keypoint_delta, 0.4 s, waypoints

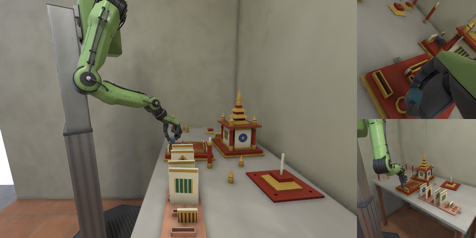R -41 267 838, 2 100 0, 89 -1 46, 25, tips 15 26 124, 23 66 126, 6 67 125, -10 43 56. Base. Camera 354, -1 19 98, 100 3 0

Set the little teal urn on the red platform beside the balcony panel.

R500516500513499506487499492t501511497i499492498m500496499r500500500 B500500500
